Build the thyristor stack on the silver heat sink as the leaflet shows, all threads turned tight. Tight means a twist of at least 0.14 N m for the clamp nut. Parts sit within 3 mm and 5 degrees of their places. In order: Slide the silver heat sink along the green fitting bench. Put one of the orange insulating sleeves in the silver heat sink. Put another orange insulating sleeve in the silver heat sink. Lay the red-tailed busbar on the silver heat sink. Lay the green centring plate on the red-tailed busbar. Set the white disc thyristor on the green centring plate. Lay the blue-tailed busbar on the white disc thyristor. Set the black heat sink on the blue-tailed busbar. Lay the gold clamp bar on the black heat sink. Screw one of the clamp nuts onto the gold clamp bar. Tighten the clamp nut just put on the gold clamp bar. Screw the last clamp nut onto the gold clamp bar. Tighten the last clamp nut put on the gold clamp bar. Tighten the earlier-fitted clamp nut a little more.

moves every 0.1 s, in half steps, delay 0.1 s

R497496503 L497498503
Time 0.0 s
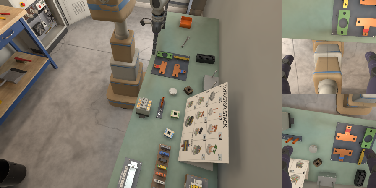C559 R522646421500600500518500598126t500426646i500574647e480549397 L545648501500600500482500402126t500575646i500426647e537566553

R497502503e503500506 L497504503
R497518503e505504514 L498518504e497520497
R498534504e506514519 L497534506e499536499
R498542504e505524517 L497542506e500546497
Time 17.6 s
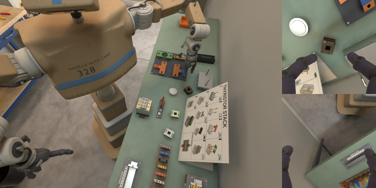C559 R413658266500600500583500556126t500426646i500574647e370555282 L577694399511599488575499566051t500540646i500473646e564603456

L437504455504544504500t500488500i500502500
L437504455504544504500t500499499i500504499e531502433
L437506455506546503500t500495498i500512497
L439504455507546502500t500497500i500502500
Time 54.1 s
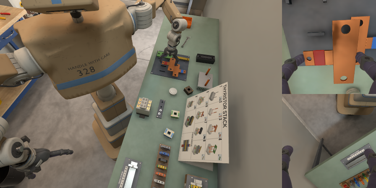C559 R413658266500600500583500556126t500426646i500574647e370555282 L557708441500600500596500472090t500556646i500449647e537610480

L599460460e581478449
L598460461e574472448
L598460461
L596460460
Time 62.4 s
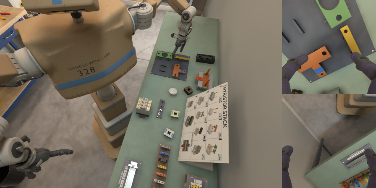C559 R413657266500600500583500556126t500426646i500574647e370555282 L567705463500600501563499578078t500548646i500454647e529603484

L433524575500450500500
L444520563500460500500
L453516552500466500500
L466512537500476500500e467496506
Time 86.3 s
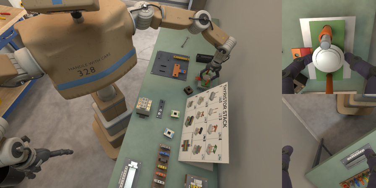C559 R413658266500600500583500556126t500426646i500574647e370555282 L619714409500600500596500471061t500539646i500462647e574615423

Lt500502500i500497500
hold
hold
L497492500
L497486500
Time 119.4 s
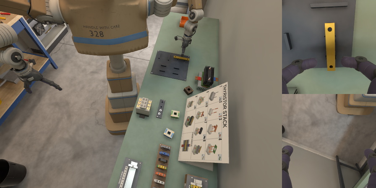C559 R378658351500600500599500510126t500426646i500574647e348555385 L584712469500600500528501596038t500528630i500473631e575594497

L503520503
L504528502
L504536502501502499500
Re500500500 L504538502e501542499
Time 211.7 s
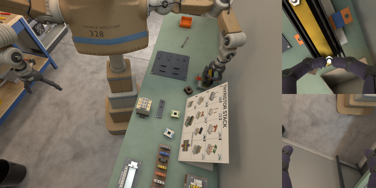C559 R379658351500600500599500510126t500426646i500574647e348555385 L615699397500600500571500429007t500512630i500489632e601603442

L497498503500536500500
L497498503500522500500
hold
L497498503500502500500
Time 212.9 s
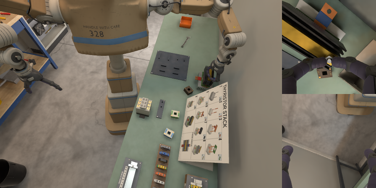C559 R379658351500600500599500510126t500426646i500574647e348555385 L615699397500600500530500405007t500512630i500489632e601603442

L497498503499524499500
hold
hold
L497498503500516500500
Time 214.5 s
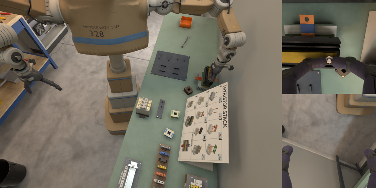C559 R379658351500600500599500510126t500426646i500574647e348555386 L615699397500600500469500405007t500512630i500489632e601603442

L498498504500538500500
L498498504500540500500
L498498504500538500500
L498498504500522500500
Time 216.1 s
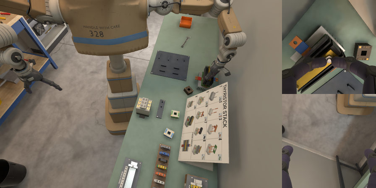C559 R379658351500600500599500510126t500426646i500574647e348555386 L616699397500600500414500450007t500512630i500489632e601603442

hold
Lt500482487i500528478
Lt500493496i500511494
Lt500501500i500499500
Lt500503500i500497500
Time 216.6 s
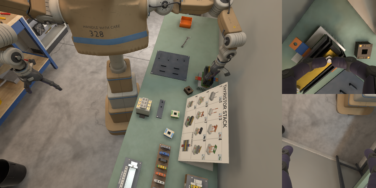C559 R379658351500600500599500510126t500426646i500574647e348555386 L616699397500600500413500451007t500513631i500489632e601603442

Lt500505500i500494500
Lt500507500i500492500
Lt500504499i500494499
Li500497499
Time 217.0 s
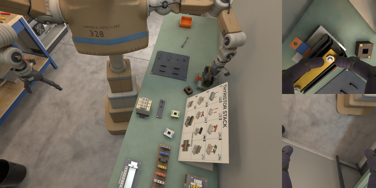C559 R379658351500600500599500510126t500426646i500574647e348555386 L616699397500600500413500452019t500519631i500483632e601603442

L497496500
hold
L499496501500494500500
L497496503500460500500
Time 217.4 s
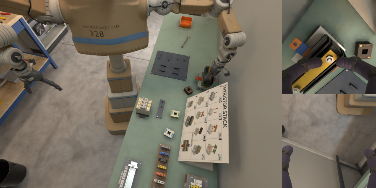C559 R379658351500600500599500510126t500426646i500574647e348555385 L616699397500600500413500450021t500519630i500482631e601603442

L497496503500424500500
L497496503500408500500
L497496503501402499500
L497496503501400499500
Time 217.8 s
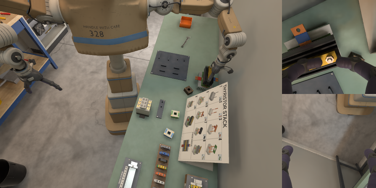C559 R379658351500600500599500510126t500426646i500574647e348555386 L616699397499600500456500410021t500519630i500482631e601603442

L497498503499400499500
L497498503499400499500
L497496503500400500500
L496496501500404500500
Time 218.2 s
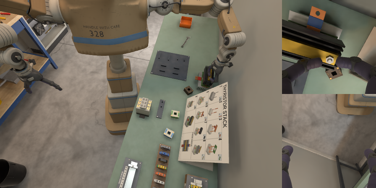C559 R379658351500600500599500510126t500426646i500574647e348555386 L616699397500600500517500401021t500519630i500482631e601603442

L496496501500404500500
L497496503500402500500
L499496501500408500500
L499498501500440500500
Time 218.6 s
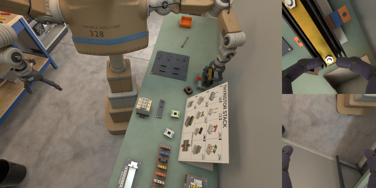C559 R379658351500600500599500510126t500426646i500574647e348555385 L615699397500600500581500441021t500519630i500482631e601603442

hold
L497496503
hold
hold
L496496504501498499500
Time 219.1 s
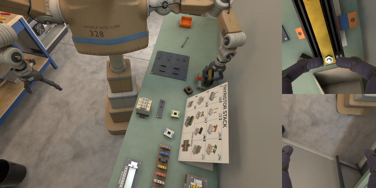C559 R379658351500600500599500510126t500426646i500574647e348555386 L615699397500600500586500450021t500519630i500482631e601603442

L496496504501496499500t500494501i500505500
hold
Lt500495500i500505500
Lt500497500i500505500
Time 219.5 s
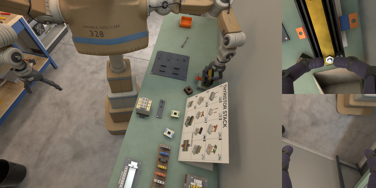C559 R379658351500600500599500510126t500426646i500574647e348555386 L615699397500600500587500451011t500514630i500486631e601603442

Lt500500499i500505500
Lt500502500i500505500
Li500505500
Lt500496498i500506496
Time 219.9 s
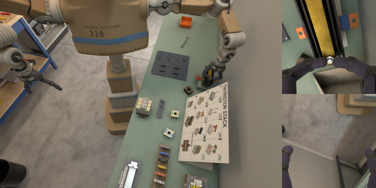C559 R379658351500600500599500510126t500426646i500574647e348555386 L615699397500600500587500451008t500515630i500490631e601603442

Lt500487492i500518486
Lt500480486i500528475
Lt500480485i500530471
Lt500479484i500532470
Lt500479484
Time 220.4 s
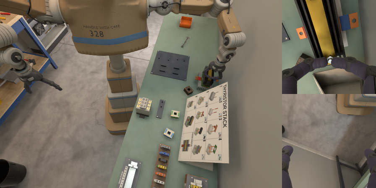C559 R379658351500600500599500510126t500426646i500574647e348555385 L615699397500600500587500451004t500511629i500490631e601603442

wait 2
L497498503500516500500i500533469
L497498503500530500500
L497498503500538500500
L497498503500538500500t500479483
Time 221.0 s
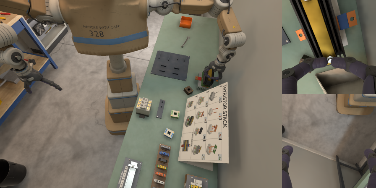C559 R379658351500600500599500510126t500426646i500574647e348555385 L615699397500600500582500443004t500511630i500490631e601603442

L497498503500538500500i500530472
L497498503500536500500
L497498503500524500500
hold
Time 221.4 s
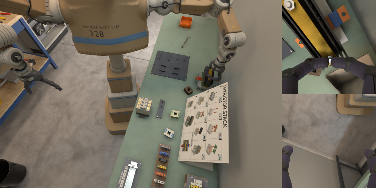C559 R379658351500600500599500510126t500426646i500574647e348555385 L615699397500600500564500423002t500511630i500493630e601603442

hold
Lt500483487i500524480
Lt500494496i500510494
Lt500501500i500499500
Lt500503500i500497500
Lt500505500i500494500
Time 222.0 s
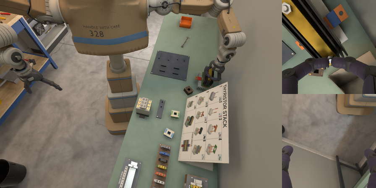C559 R379658351500600500599500510126t500426646i500574647e348555385 L615699397500600501561500421003t500512630i500492630e601603442

Lt500510501i500489501
Lt500510501
Lt500505500i500494500
Lt500499500
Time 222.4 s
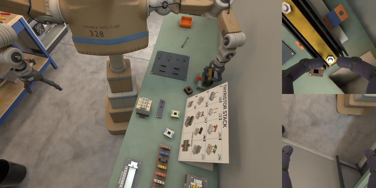C559 R379658351500600500599500510126t500426646i500574647e348555385 L615699397500600501561500421023t500522630i500482631e601603442

hold
hold
Lt500499500
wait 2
L499496501500486500500
L499498501500472500500
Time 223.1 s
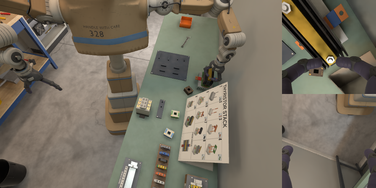C559 R379658351500600500599500510126t500426646i500574647e348555386 L615699397500600501561500421021t500519630i500482630e601603442

L499498501499464501500
L499498501497462500500
L499496501499464499500
L497496503500466500500
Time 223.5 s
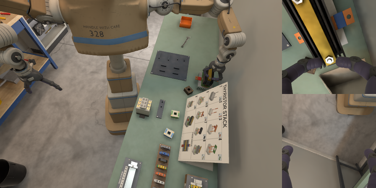C559 R379658351500600500599500510126t500426646i500574647e348555386 L615699397500600500579500439021t500519630i500482630e601603442

L497496503500478500500
hold
hold
L499498501500500500500t500495500i500505500
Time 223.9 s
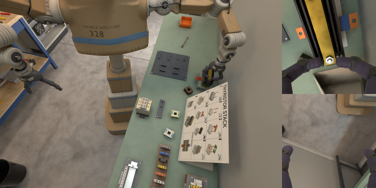C559 R379658351500600500599500510126t500426646i500574647e348555386 L615699397500600500587500450021t500519630i500482630e601603442

hold
Li500505500
L497496503t500497500i500505500
Lt500497500i500505500
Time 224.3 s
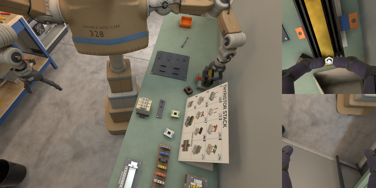C559 R379658351500600500599500510126t500426646i500574647e348555385 L615699397500600500587500450010t500514630i500487630e601603442

Lt500497500i500505500
Lt500501500i500502500
Lt500493495i500513492
Lt500484488i500524481
Lt500478482i500531471
hold
Lt500477482i500533470
hold
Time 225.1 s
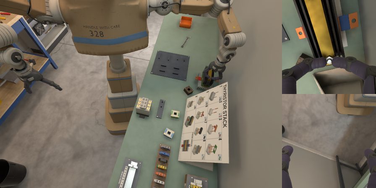C559 R379658351500600500599500510126t500426646i500574647e348555385 L615699397500600500587500450007t500512631i500489631e601603442

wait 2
L497498503500516500500
L497498503500530500500
L497498503500538500500
L497498503500538500500
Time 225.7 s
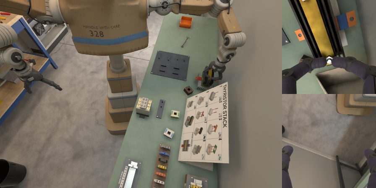C559 R379658351500600500599500510126t500426646i500574647e348555385 L615699397500600500579500439007t500512631i500489631e601603442

L497498503500540500500
L497498503500536500500
L497496503500524500500
hold
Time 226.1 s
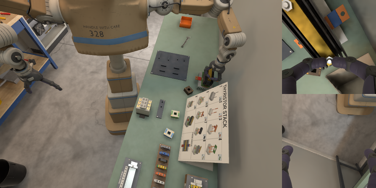C559 R379658351500600500599500510126t500426646i500574647e348555385 L615699397500600500562500421007t500512631i500489631e601603442

hold
L497498503500518500500
L497498503500532500500
L498498504500540500500
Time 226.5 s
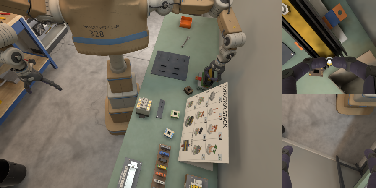C559 R379658351500600500599500510126t500426646i500574647e348555386 L615699397500600500554500416007t500512631i500489631e601603442

L498498504499540499500
L498498504499540499500
L498498504500536500500
L497498503500524500500
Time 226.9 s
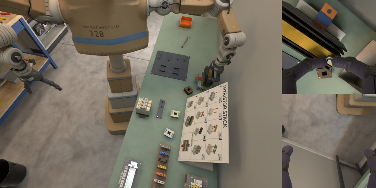C559 R379658351500600500599500510126t500426646i500574647e348555386 L615699397500600500530500405007t500513631i500489631e601603442

hold
L497498503500504500500
hold
hold
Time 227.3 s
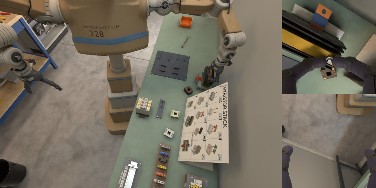C559 R379658351500600500599500510126t500426646i500574647e348555386 L616699397500600500523500403007t500513631i500489631e601603442

L497498503500516500500
L497498503500532500500
L497498503500540500500
L497498503500542500500
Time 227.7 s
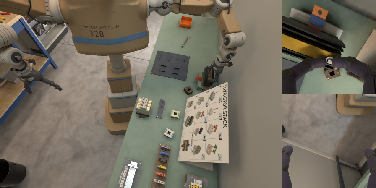C559 R379658351500600500599500510126t500426646i500574647e348555385 L616699397500600500507500400008t500513631i500489632e601603442

L497498503500540500500
L497498503500538500500
L497498503500526500500
hold
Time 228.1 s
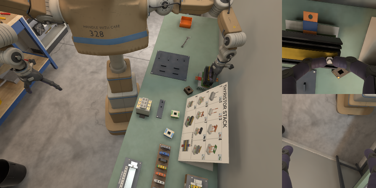C559 R379658351500600500599500510126t500426646i500574647e348555385 L616699397500600500483500401008t500513632i500488632e601603442

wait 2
Lt500487491i500521486
Lt500501500i500501500
Lt500502500i500498500
Lt500504500i500495500
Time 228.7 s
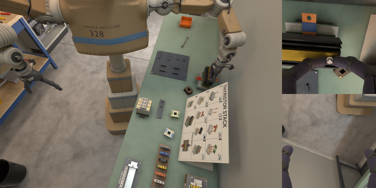C559 R379658351500600500599500510126t500426646i500574647e348555386 L616699397500600500482500402009t500514632i500489632e601603442

L497498503t500509500i500490500
Lt500506499i500493499
Lt500502498
Li500499499
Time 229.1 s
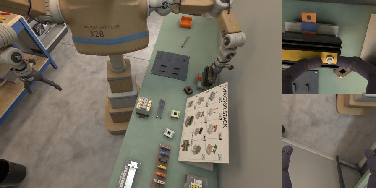C559 R379658351500600500599500510126t500426646i500574647e348555386 L616699397500600500482500402024t500521631i500481631e601603442

hold
Lt500499500
L497494503
L497488503
L498482507500496500500
L501476513500490500500
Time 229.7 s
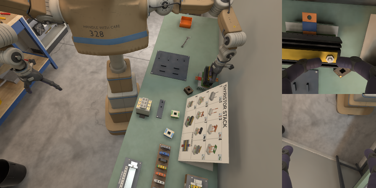C559 R379658351500600500599500510126t500426646i500574647e348555386 L616698397500600500483500401022t500520630i500481631e601602442

L506476527500478500500
L511478544500464500500e498462524
L515484560500452500500
L520490572500440500500
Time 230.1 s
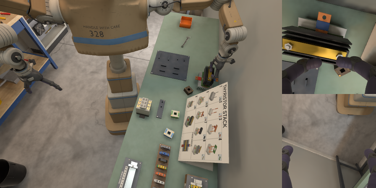C559 R379658351500600500599500510126t500426646i500574647e348555386 L618694405500600500507500400022t500520630i500481631e601593447

L520496574500438500500
L517498569500442500500
L514498553500456500500
L509496536500470500500
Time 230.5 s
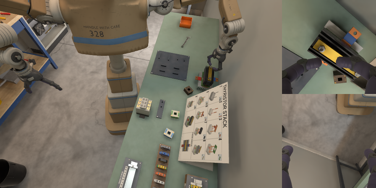C559 R379658351500600500599500510126t500426646i500574647e348555386 L622694417500600500542500409022t500520630i500481631e599587451

L505496520500482500500
hold
L498498504
hold
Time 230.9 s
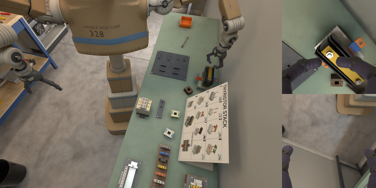C559 R379658351500600500599500510126t500426646i500574647e348555386 L623694421499600500552500415022t500520630i500481631e599585453

hold
L496502501501492499500
L496508501501484499500
L496514501499482499500
L497516503499486499500
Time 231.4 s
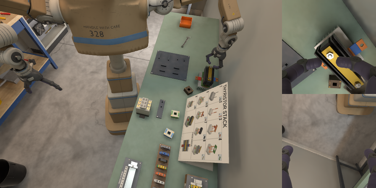C559 R379658351500600500599500510126t500426646i500574647e348555386 L623696421500600500559500419022t500520630i500481631e599587453

L497516503
L499512501
hold
hold
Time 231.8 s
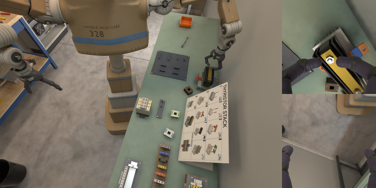C559 R379658351500600500599500510126t500426646i500574647e348555386 L623699421500600500562500421022t500520630i500481631e599588452

Lt500495500i500505500
L497498503500498500500
Li500505500
Lt500497500i500505500
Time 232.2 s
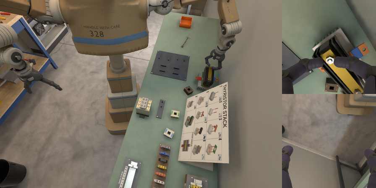C559 R379658351500600500599500510126t500426646i500574647e348555386 L623699421500600500562500422014t500515630i500484631e599589452

Li500505500
Lt500497500i500505500
Lt500502500i500505500
Li500502500
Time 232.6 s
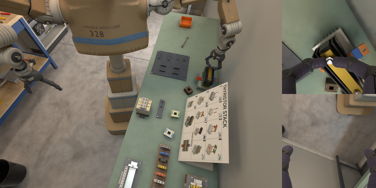C559 R379658351500600500599500510126t500426646i500574647e348555386 L623699421500600500562500422007t500514630i500490631e600589452

Lt500497498i500505497
Lt500495498i500505497
Li500505497
Lt500495498i500506496
Li500508496
Lt500496498i500506497
Lt500499499i500502499
Lt500501500i500499500
Lt500504500i500497500
Lt500505500i500495500
Lt500503500i500494500
